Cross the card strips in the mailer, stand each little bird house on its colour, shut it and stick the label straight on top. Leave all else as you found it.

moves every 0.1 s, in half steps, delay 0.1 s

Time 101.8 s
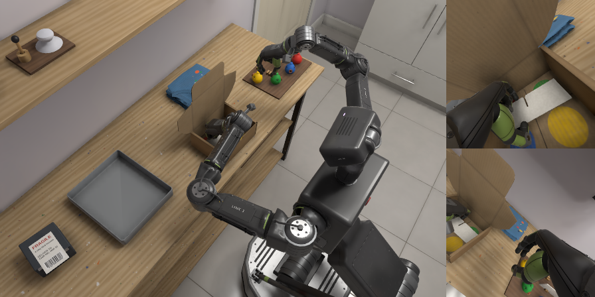C555 R550752514500600500413500549024t515527624i523566626m506566625r490540566l478539559e633745516 L504800470501600500581499441032t515485609i516421609m506455564r490458557l478458552e492764386

L505446490
L505444488
L505444488501500502500
L504444486504500505500e499464496
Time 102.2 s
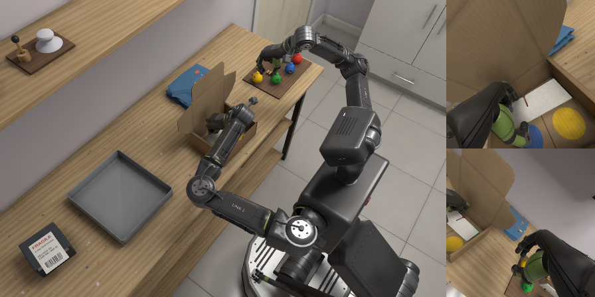C555 R550752514500600500413500549024t515527624i523566626m506566625r490540566l478539559e633745516 L505788468500600500581500441032t515485609i516421609m506455564r490458557l478458552e492759386

L505448484512502513500
L504456478519502521500
L504468478522500524500
L500478481523500526500
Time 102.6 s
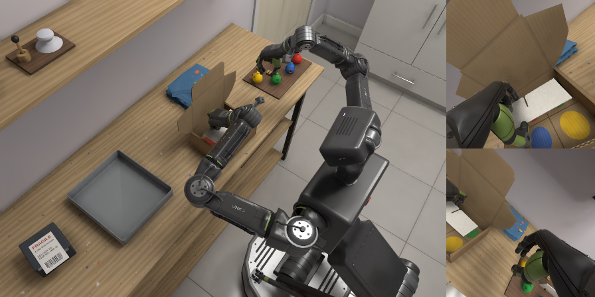C555 R550752514500600500413500549024t515527624i523566626m506566625r490540566l478539559e633745516 L506778465488599511579516441032t515485609i516421609m506455564r490458557l478458552e490753383

L500484481523502526500
R498498494 L500486481523502526500
R485496478499502498500 L500488481523502528500
R466494458498504494500 L500488481525502528500
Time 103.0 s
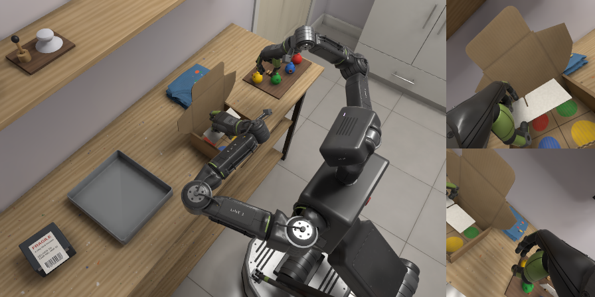C555 R549752513500600500413500549024t515527624i523566626m506566625r490540566l478539559e633745516 L505774462469591528573542445032t515485609i516421609m506455564r490458557l478458552e488753378

R448492441497506490500 L500488481525502526500e495504483
R438492427495506491500 L500488481523502526500e495498485
R435492420495506491500 L498488482523502526500
R435492420495508489500e409462470 L501488483523502526500
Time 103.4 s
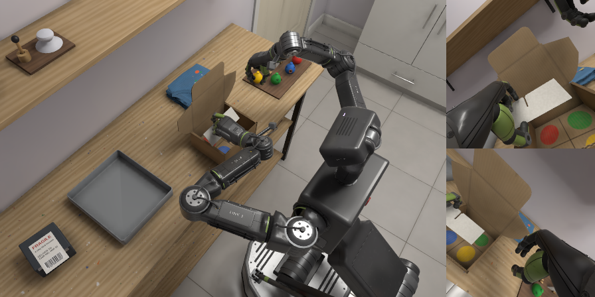C555 R537751500506600496415507552024t515527624i523566626m506566625r490540566l478539559e618740514 L504772459452576544561565454032t515485609i516421609m506455564r490458557l478458552e487754373

R433492420495508489500e419448460 L501490483525502526500
R433492420495506491500e421450454 L501490483525502528500
R435492420497506490500e426448445 L498490482523502528500
R436494422497508490500e427456439 L499490484523502526500
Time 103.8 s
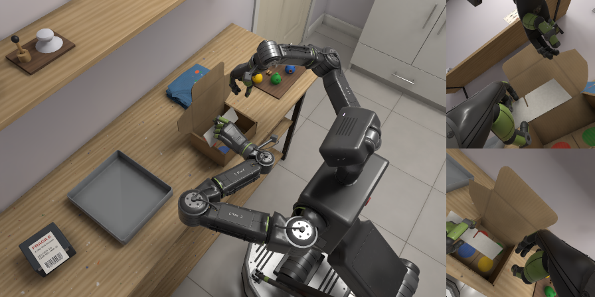C555 R523749482514599492419516556024t515527624i523566626m506566625r490540566l478539559e600730506 L503769456439555558545583467032t515485609i516421609m506455564r490458557l478458552e486756371

R436492423495508491500e423470436 L499490484525502526500
R440494429495506491500e427480435 L500490485525502526500e497524490
R452494442496504493500e446478441 L500490487522502524500e496536487
R468496458497504497500e469478455 L501492489517500522500e500540485
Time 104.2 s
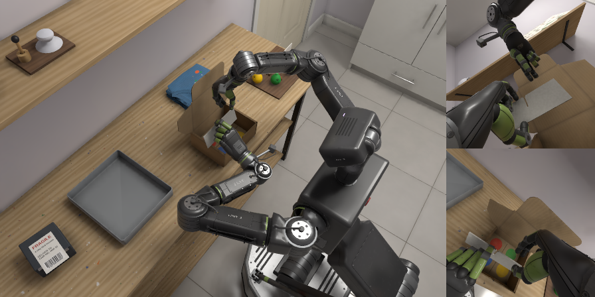C555 R509748466521597488424524560024t515527624i523566626m506566625r490540566l478539559e583722492 L502766453432531566527595483032t515485609i516421609m506455564r490458557l478458552e485759368

R487496479e487486477 L500494494510500513500e499524490
R500498494500500500500
hold
hold
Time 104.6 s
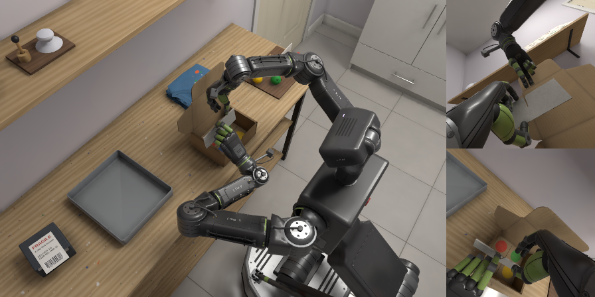C555 R506748462523597487425526561024t515527624i523566626m506566625r490540566l478539559e579719485 L502765452430521568519598489032t515485609i516421609m506455564r490458557l478458552e485765366

R503498501
hold
R503498501 L504496501
R503498503
L504498501
R504498501
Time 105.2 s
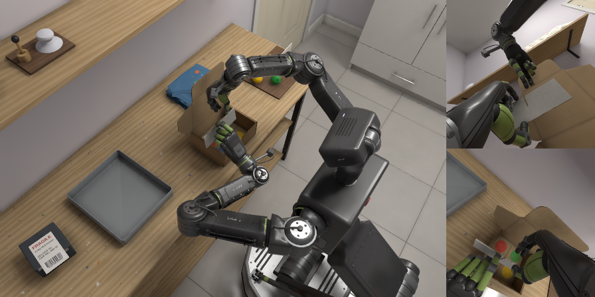C555 R506748462522597487425526561024t515527624i523566626m506566625r490540566l478539559e579719486 L502765453430521568519598489032t515485609i516421609m506455564r490458557l478458552e485764367

hold
hold
R508514498501500504500
R511532495504500507500
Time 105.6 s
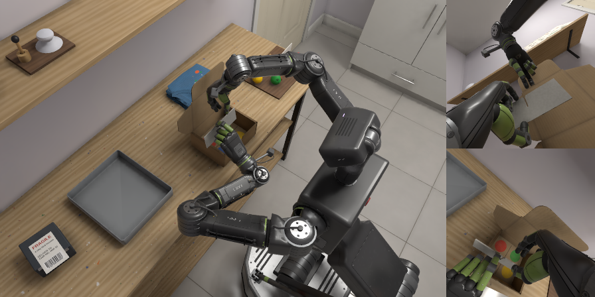C555 R506748462522597487425526561024t515527624i523566626m506566625r490540566l478539559e579719486 L503765453430521568519598489032t515485609i516421609m506455564r490458557l478458552e485765367

R511536495504500507500
R511532495504502505500
R509530495
R507526496
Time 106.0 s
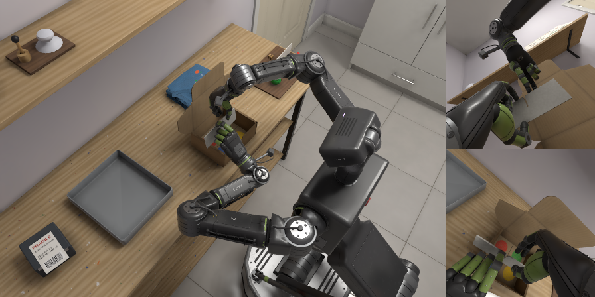C555 R508755461518598489424521562024t515527624i523566626m506566625r490540566l478539559e581722490 L503765453430521568519598489032t515485609i516421609m506455564r490458557l478458552e485765367

R506514498
hold
hold
Rt500505500i500495500m500495500
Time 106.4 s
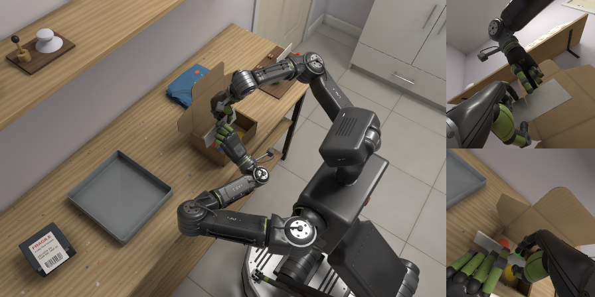C555 R509759461518598490424520562024t515527624i523566626m506566625r490540566l478539559e581724492 L502765453430521568519598489032t515485609i516421609m506455564r490458557l478458552e485765367

hold
Rt500505500i500494500m500495500
Rt500504500i500494500m500494500
Rt500504500i500494500m500495500
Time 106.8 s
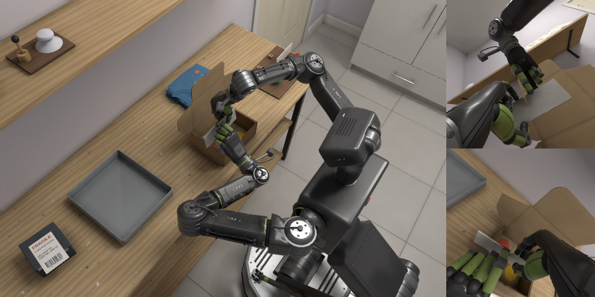C555 R509759461518598489424520562014t515532624i524561626m506561626r490540566l478539559e581724492 L502765453430521568519598489032t515485609i516421609m506455564r490458557l478458552e485765367

Rt500504500i500494500m500494500
Rt500504500i500494500m500494500
Rt500504500i500494500m500494500
Rt500504500
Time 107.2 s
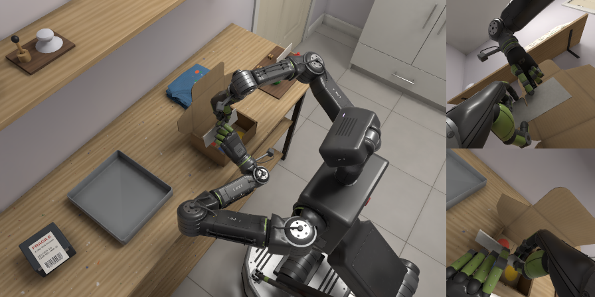C555 R509759461518598490424520562002t516537624i524554626m506554626r490540566l478539559e581724492 L503765453430521568519598489032t515485609i516421609m506455564r490458557l478458552e485765367

Rt500501499m500499499
Rt500509497i498494498m500497498r500500499l501500499
Rt501516494i498491496m500493496r500500497l501500497
Rt502521492i497489495m499491495
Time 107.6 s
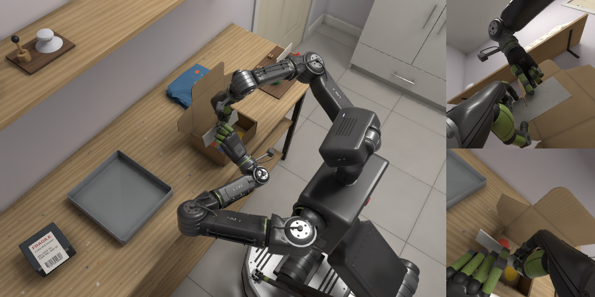C555 R509759461518598489424520562000t515537624i524552626m506552625r490540565l479539559e581724492 L503765453430521568519598489032t516485609i516422609m506455564r490458557l478458552e485765367

Rr500500497 Lt499496500i501504499r500499500
Ri497489495r500500497l501500497
hold
Rr500500497
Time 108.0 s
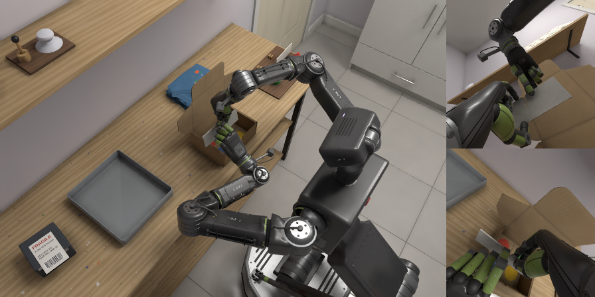C555 R509759461518598490424520562000t515539624i524552626m505551625r490540562l479539555e581724492 L503765453430521568519598489032t515485609i516421609m506455564r490458557l478458552e485765367

Rr500500497l500500498 Lt499497499i500503499
Lt500499500i500501500
Lt500501502i500499502
Rt502520492i496488495m500492496r500501498l500501499 Lt500503505i500497506
Lt499506508i500497507
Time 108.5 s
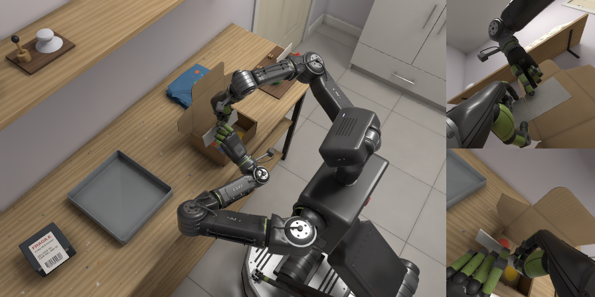C555 R509759461518598490424520562000t515539624i525552626m505551625r490540558l479539553e581724492 L503765453430521568519598489032t515485609i516421609m506455564r490458557l478458552e485765367

Lt500511513i500491515m500501504r500502503l500501502
Rr499501499l500501499 Lt501508511i500494513m500500506r500502504l501503503
Lt502504507i500496508m500500506r500503504l500501503
Lt502501502i500499501m500500506r500500505
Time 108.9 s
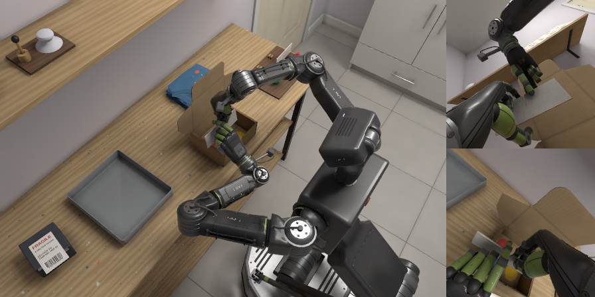C555 R509759461518598490424520562000t515538624i525551625m506551625r490541557l479540552e581724492 L502765453430521568519598489048t515496622i515411625m506456568r490459560l478460554e485765367

Rr500502499l500501499 Lm500501504r500500504l500500502
L505496496m500501503
L518492484t499501499i500499499r500500502e501516496
L532488469t498500500l501500502e502530493
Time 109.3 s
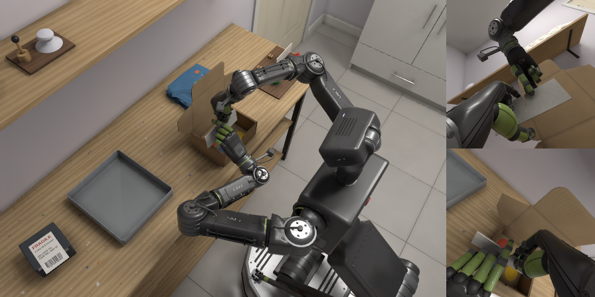C555 R509759461518598490424520562000t515538624i525551625m506551625r490543556l478542551e581724492 L503765452430521568519598489048t517496625i515410626m506457573r490460565l478460556e485765367

L537488463e505536494
L534488468t499500500e506534498
L519494481l500500502
L507498496
